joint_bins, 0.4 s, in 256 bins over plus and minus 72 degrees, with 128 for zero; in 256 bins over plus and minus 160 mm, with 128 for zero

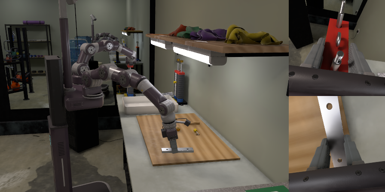R joints 65 69 14 38 11 51 130, 341 -711 72, 19 -7 -98, -36 -93 -1, 32. L joints 17 26 44 45 107 -51 100, 585 522 330, 24 85 -48, 96 -28 -1, 50. Torso joints 787. Base. Camera -276 -1707 662, 40 88 -26, 91 -41 0

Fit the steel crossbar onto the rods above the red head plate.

128 128 128 128 128 128 128 0 128 129 129 128 126 129 131 107 128 128 128 128
